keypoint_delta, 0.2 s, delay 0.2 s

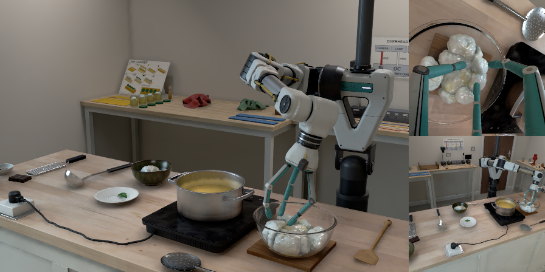R 199 538 1244, -30 95 0, -72 -23 66, 50, tips 0 -31 199, 28 16 199, -27 16 200. Base. Camera 646, 0 25 97, 100 1 0

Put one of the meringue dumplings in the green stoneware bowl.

R485547498493499502499500494t500500500i499499500m501500500 B500500500
